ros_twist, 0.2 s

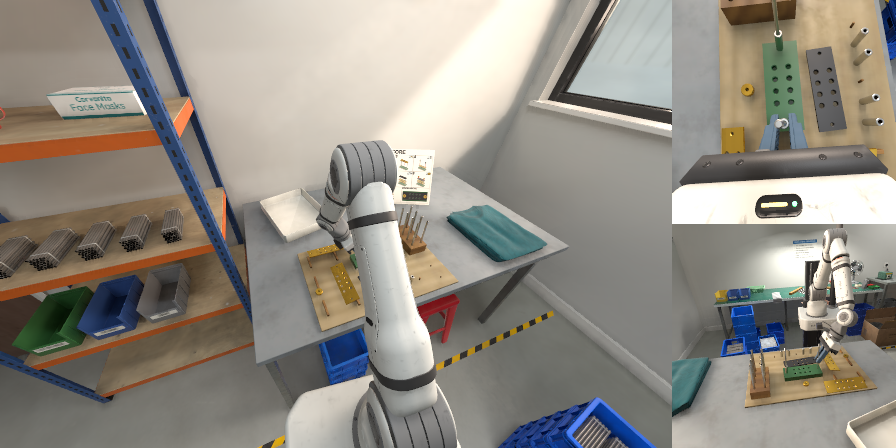R 590 -84 910, 7 -50 -87, -99 -13 0, 13. Base. Camera 7 131 1559, 75 -17 -64, -22 -98 0

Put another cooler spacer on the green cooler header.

twist: {linear: {x: -0.003, y: 0.002, z: -0.094}, angular: {x: 0.00, y: 0.00, z: 0.00}}
gripper: {position: 0.007}
cmd_vel: {linear: {x: 0.000, y: 0.000}, angular: {z: 0.00}}
